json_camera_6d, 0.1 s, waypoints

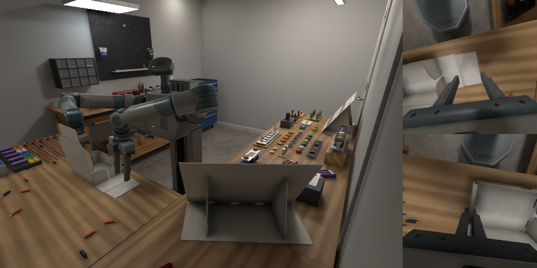R -624 153 1112, 0 94 35, 80 21 -56, 9. L -349 179 920, -11 93 34, 76 30 -57, 66. Base. Camera 569, -1 -93 -36
{"right": {"position": [-0.624, 0.153, 1.112], "rotation": [0.596, -0.279, 0.753, 0.803, 0.211, -0.558], "gripper": 0.009}, "left": {"position": [-0.349, 0.179, 0.920], "rotation": [0.638, -0.191, 0.746, 0.761, 0.300, -0.575], "gripper": 0.066}, "base": [0.000, 0.000, 0.000]}

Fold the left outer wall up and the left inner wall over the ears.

{"right": {"position": [-0.624, 0.173, 1.121], "rotation": [0.597, -0.300, 0.744, 0.802, 0.199, -0.564], "gripper": 0.005}, "left": {"position": [-0.345, 0.238, 0.935], "rotation": [0.599, -0.296, 0.744, 0.800, 0.262, -0.540], "gripper": 0.066}, "base": [0.000, 0.000, 0.000]}
